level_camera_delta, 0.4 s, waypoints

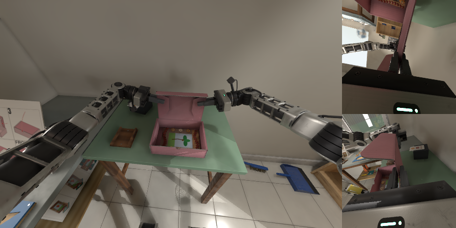R 136 314 440, -98 20 8, 8 2 100, 7. L -42 313 457, 97 21 -11, 11 1 99, 7. Base. Head 4 41. Camera 506, 0 66 75, 100 0 0

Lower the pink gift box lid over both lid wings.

R501500496500500500505 L501500501500499500493 B500500500
